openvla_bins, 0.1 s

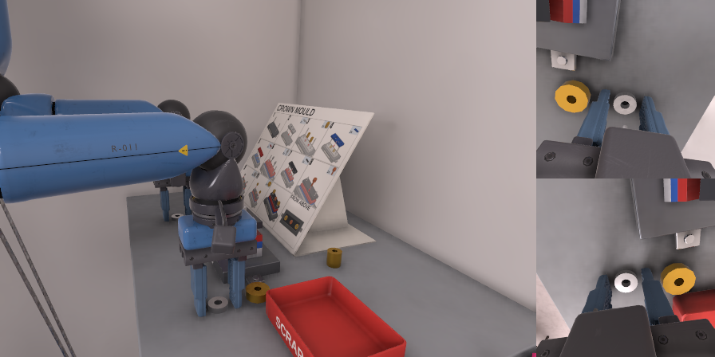R -70 170 467, -3 97 25, 92 -7 39, 40. L -213 82 781, -2 97 25, -92 8 -39, 40. Base. Camera 1159, 3 -97 -26

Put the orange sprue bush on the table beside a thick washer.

128 124 127 128 128 128 108 128 124 127 128 128 128 108 128 128 128
